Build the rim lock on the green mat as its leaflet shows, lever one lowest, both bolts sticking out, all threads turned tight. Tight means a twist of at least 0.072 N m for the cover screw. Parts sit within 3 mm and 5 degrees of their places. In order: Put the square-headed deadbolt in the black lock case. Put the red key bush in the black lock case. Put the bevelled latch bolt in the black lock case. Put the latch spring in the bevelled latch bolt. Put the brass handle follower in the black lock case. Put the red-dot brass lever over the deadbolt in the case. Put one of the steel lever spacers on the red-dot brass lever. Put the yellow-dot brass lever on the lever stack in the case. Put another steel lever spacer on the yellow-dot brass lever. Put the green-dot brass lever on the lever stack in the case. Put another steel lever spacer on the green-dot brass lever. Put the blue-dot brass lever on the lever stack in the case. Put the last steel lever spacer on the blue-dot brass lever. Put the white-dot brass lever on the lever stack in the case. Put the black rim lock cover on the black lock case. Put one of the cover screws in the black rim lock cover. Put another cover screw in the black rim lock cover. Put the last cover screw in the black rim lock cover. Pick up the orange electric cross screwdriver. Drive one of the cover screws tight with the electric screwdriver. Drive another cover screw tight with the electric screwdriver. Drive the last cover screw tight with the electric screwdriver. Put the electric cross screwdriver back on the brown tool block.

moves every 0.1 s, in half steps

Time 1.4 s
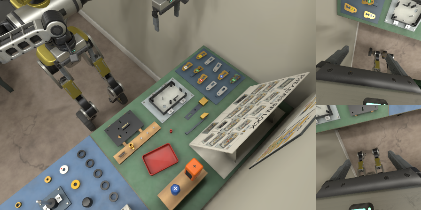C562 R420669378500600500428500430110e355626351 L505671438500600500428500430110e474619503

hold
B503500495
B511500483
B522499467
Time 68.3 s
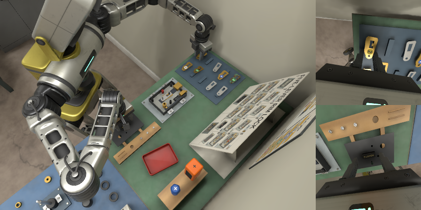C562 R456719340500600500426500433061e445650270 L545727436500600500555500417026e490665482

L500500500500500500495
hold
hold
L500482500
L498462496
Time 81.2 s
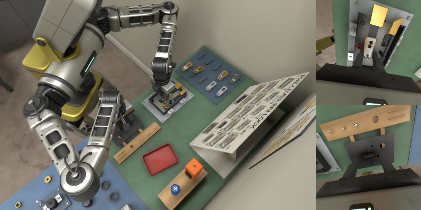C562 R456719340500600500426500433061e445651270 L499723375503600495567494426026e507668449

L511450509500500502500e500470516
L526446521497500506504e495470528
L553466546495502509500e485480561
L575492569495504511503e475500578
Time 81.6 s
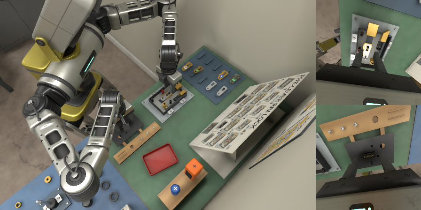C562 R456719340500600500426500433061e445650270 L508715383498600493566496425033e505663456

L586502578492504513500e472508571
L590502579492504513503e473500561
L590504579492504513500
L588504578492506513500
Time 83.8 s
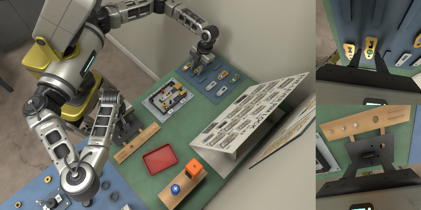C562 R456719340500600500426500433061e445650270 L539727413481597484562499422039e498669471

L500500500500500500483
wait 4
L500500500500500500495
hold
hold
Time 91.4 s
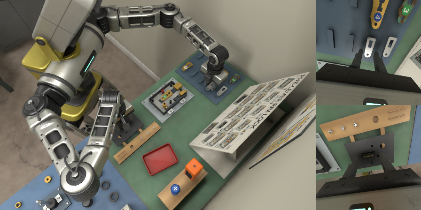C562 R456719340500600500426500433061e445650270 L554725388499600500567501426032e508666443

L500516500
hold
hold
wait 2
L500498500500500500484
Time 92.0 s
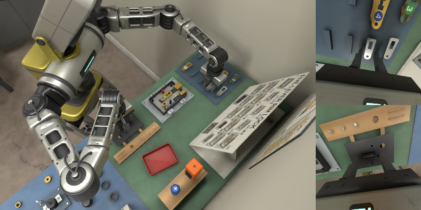C562 R456719340500600500426500433061e445650270 L554728388500600500567500426032e508667443

hold
hold
hold
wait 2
L500486500
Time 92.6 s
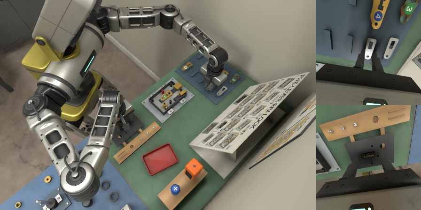C562 R456719340500600500426500433061e445650270 L554727388500600500567500426020e508667443

L496468498
L479450494
L455444491
L423462483
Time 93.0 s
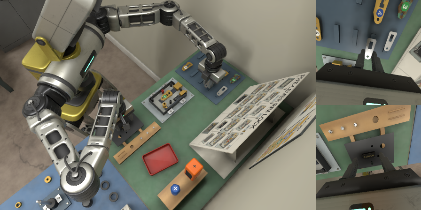C562 R456719340500600500426500433061e445650270 L549718387500600500567500426020e508663446

L398486478500500502500e495494530
L386498475e495496524
L384498475502500504500e499496508
L384498475
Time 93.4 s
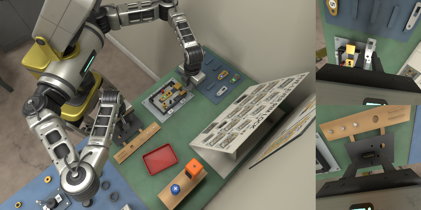C562 R456719340500600500426500433061e445651270 L526716382500600500567501426020e507662451

L386498475
L390502475
L402510477
L435520485
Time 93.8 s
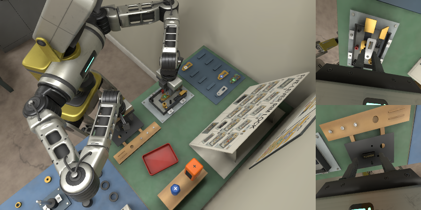C562 R456719340500600500426500433061e445651270 L503716376499600501567501426020e507664448

L471528493
L492520497500500502500
hold
hold
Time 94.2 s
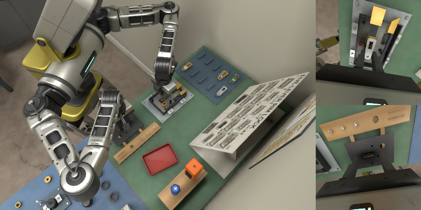C562 R456719340500600500426500433061e445651270 L499720375498600501567502426020e507666446

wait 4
L500502502502500502500
L500504502504500502500
L502506502504500502500
L502508500
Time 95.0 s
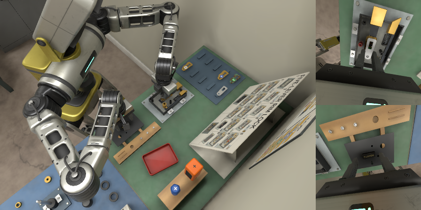C562 R456719340500600500426500433061e445651270 L499721375497600503567504426020e507666446

L500510500
L500512500
L500512500
L500510500
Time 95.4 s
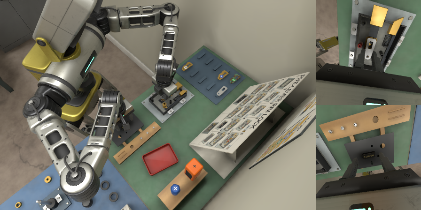C562 R456719340500600500426500433061e445651270 L499723375496600503567504426020e507667446

L500508500
hold
hold
L500502500500500500510
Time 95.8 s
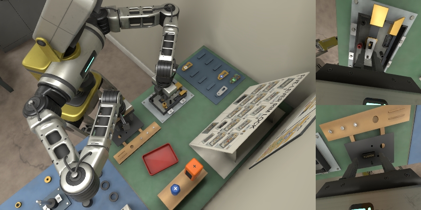C562 R456719340500600500426500433061e445651270 L499724375496600503567504426020e507668446

L500502500500500500506
hold
hold
L500496500
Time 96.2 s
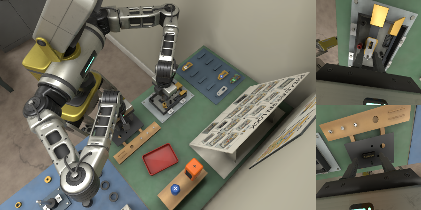C562 R456719340500600500426500433061e445651270 L499724375496600503567504426026e507668446

L500482500
L504466502
L523456509500502500500
L548454518500502500504
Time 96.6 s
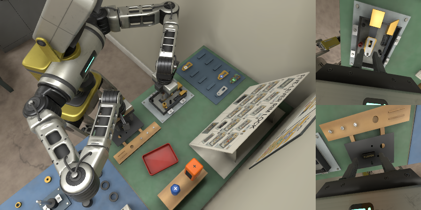C562 R456719340500600500426500433061e445651270 L501718376497600503566504425026e507665447

L581470529498502500500e494480532
L606492538498502498500e492488537
L616504543498502498500e495494528
L618506544498504498504e496498518
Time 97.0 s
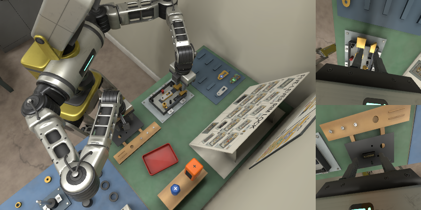C562 R456719340500600500426500433061e445650270 L522715384497600502565503424030e506662453

L620502546e497498510
L618500546498502496500
L618506544
L618506542500504498504
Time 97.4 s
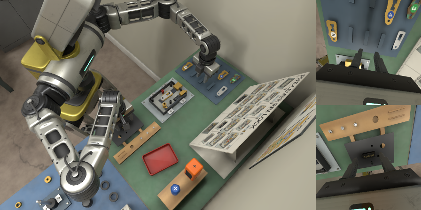C562 R456719340500600500426500433061e445650270 L547715395498600500564501423034e506662453

L612508539498504498500
L601516536498502496500
L568528524
L531532510
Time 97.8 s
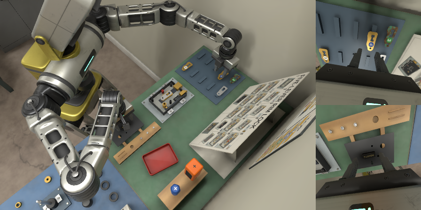C562 R456719340500600500426500433061e445650270 L568719403499600500563500422038e508663443

L510522501
hold
L500502500
hold
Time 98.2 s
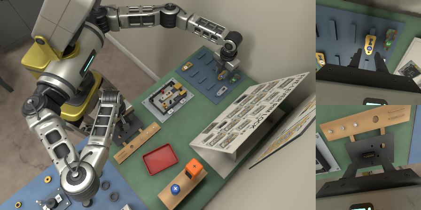C562 R456719340500600500426500433061e445650270 L569721403500600500563500422038e508664442

hold
hold
L500512500
L500522500
L500528500
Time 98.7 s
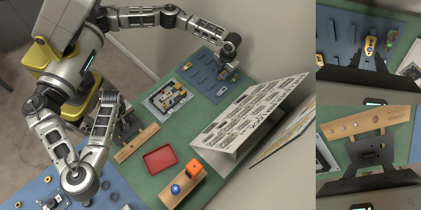C562 R456719340500600500426500433061e445650270 L569724403500600500563500422038e508665442

L498526500
L498516500
hold
hold
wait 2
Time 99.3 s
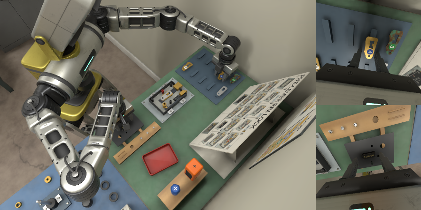C562 R456719340500600500426500433061e445650270 L569727403500600500563500422038e508667441

L500500500500502500484
hold
L500500500500500500500
hold
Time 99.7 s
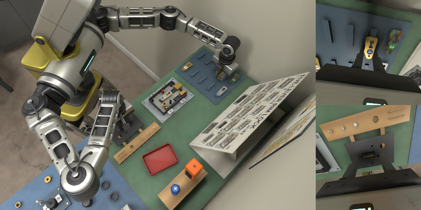C562 R456719340500600500426500433061e445650270 L569727403500600500562500422026e508667441

hold
L500500500500500500495
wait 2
L500482500
L496464498
L473450489e501472526
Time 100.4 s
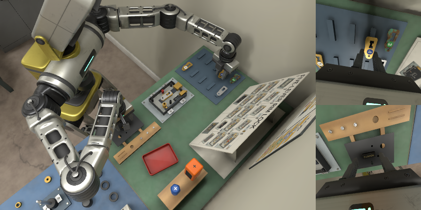C562 R456719340500600500426500433061e445650270 L568722402500600500562500422026e508666442

L444450480
L415466470
L392486462
L382498456
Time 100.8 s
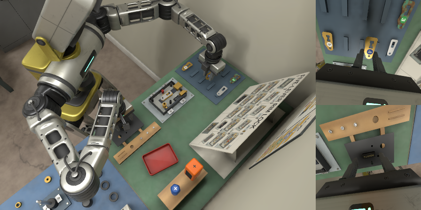C562 R456719340500600500426500433061e445650270 L548716395501600500562499422026e506662453

L382498456
L382498456e497498512
L382500456e500498500
L380500456e503498488
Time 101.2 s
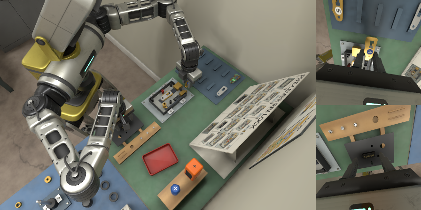C562 R456719340500600500426500433061e445650270 L523716385501600500562500422026e505662456

L382500456e506502479
L386500457
L396506462
L430518474
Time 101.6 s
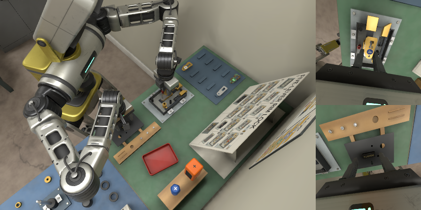C562 R456719340500600500426500433061e445651270 L501717377501600500562500422026e507663449

L467530488
L491522495
L498508498498500500500
hold
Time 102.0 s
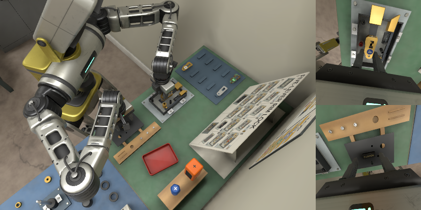C562 R456719340500600500426500433061e445651270 L498721376500600499562499422026e507666447

hold
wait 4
L500502500
L500506500
L500508500
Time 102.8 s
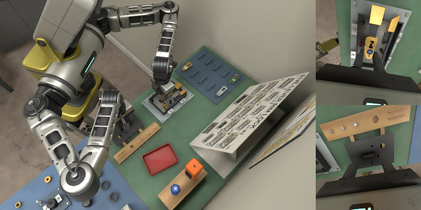C562 R456719340500600500426500433061e445651270 L498721376500600499562499422026e507666448

L500510500
L500512500
L500510500
L500510500
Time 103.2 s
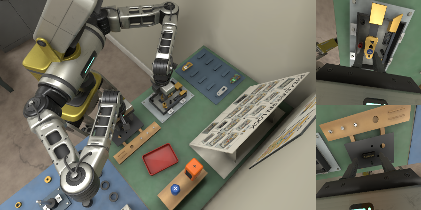C562 R456719340500600500426500433061e445651270 L498724375500600499562499422026e507667447

L500508500
hold
hold
hold
L500500500500500500510
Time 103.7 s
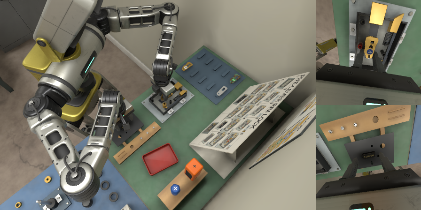C562 R456719340500600500426500433061e445651270 L498724375500600499562499422026e507668447

L500500500500500500506
hold
hold
L500492500
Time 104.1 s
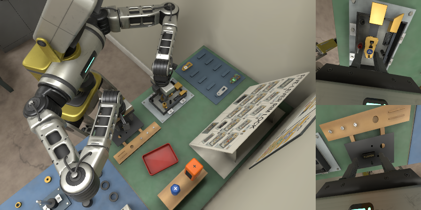C562 R456719340500600500426500433061e445651270 L498724375500600499562499422032e507668447

L500478500
L510462501
L528450503
L558458503502498500500
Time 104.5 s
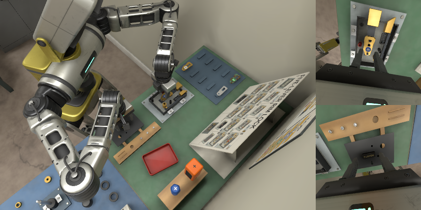C562 R456719340500600500426500433061e445651270 L501717376500600499562499422032e507664448

L590480504502496500500
L610500506500496502500
L618504507500494500500e500498496
L618504507e504492480
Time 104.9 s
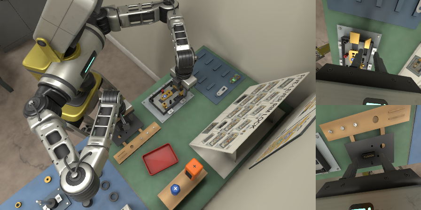C562 R456719340500600500426500433061e445651270 L523715377499600500565500424032e507663448

L618504507500496498500
L618504505500496498500
L618502505500496498500
L608508504500496498500
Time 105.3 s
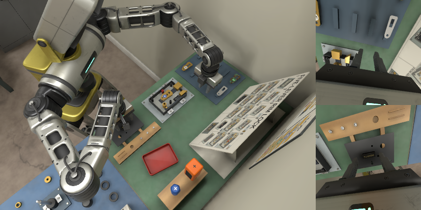C562 R456719340500600500426500433061e445651270 L548715379499600500567501426032e509663439

L596514505500496498500
L580518503500496498500
L550526502
L522530500
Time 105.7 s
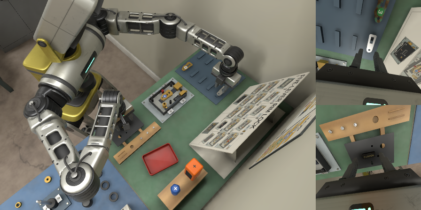C562 R456719340500600500426500433061e445651270 L565719381499600500569501428032e508664425

L508520499
hold
hold
hold
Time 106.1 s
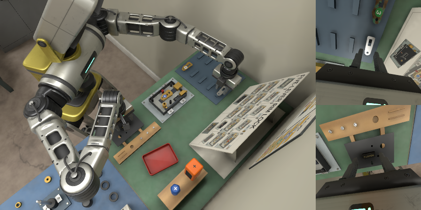C562 R456719340500600500426500433061e445651270 L566722380500600500569500428032e508665423

hold
L500512500
L498522500
L498528498
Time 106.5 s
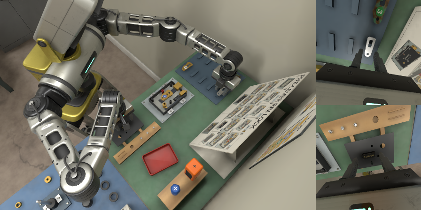C562 R456719340500600500426500433061e445651270 L565725380500600500569500428032e508666423

L500524498e496506496
L498516500e498500500
L500506500
hold
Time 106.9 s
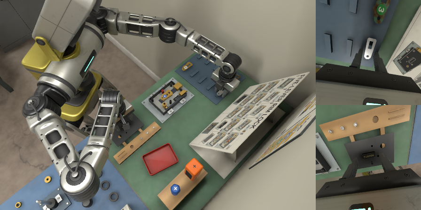C562 R456719340500600500426500433061e445650270 L565728380500600500569500428032e508667423

hold
hold
L500498500500500500484
hold
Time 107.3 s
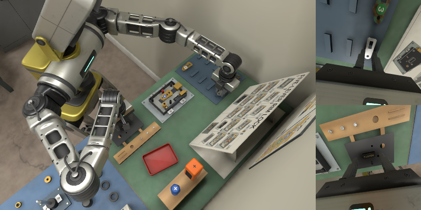C562 R456719340500600500426500433061e445650270 L565727380500600500569500428020e508667423

hold
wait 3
L500482500
L496462500
L472452499
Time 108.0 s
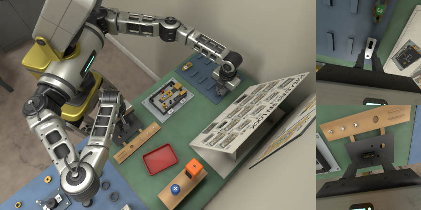C562 R456719340500600500426500433061e445650270 L565723380500600500569500428020e508665424

L442452497500502500500
L416466497
L394484494500502502500
L378496494e497502560
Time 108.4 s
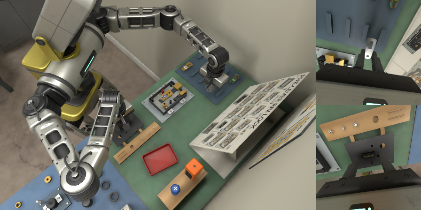C562 R456719340500600500426500433061e445650270 L548716379501600500568500427020e508664439

L372498494e494500552
L368498491500502504500e496498534
L368500491
L370502493502502502500
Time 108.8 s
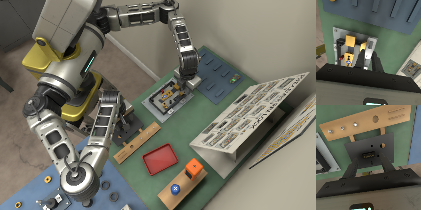C562 R456719340500600500426500433061e445651270 L521716377500600500567500426020e507664448

L372500492502502502500
L398512492
L440526495
L474528499
